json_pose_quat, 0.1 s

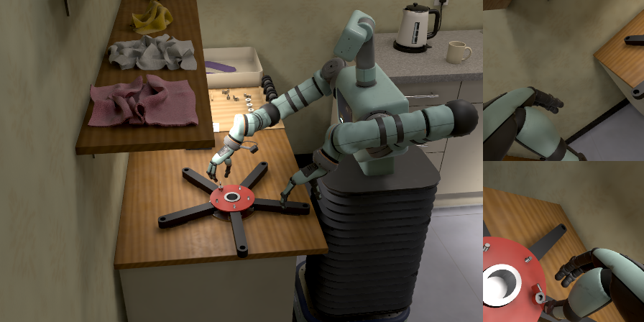R 545 34 104, 1 -4 -100, 94 35 -1, 29, tips 12 18 105, 20 60 106, 6 60 105. L 361 471 311, 0 0 -100, -98 -18 0, 81, tips 13 10 103, 18 -89 104, 3 -90 105. Base. Camera 628 1539 1123, -9 -84 -54, -99 10 0
{"right": {"position": [0.545, 0.034, 0.104], "rotation": [0.014, 0.568, 0.823, -0.015], "gripper": 0.029, "thumb": [0.012, 0.018, 0.105], "index": [0.020, 0.060, 0.106], "middle": [0.006, 0.060, 0.105]}, "left": {"position": [0.361, 0.471, 0.311], "rotation": [0.001, 0.767, -0.641, -0.001], "gripper": 0.081, "thumb": [0.013, 0.010, 0.103], "index": [0.018, -0.089, 0.104], "middle": [0.003, -0.090, 0.105]}, "base": [0.000, 0.000, 0.000]}

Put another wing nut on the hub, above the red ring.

{"right": {"position": [0.545, 0.034, 0.120], "rotation": [0.013, 0.568, 0.823, -0.016], "gripper": 0.030, "thumb": [0.012, 0.017, 0.105], "index": [0.020, 0.060, 0.105]}, "left": {"position": [0.361, 0.470, 0.311], "rotation": [0.000, 0.767, -0.641, -0.002], "middle": [0.003, -0.089, 0.105]}}
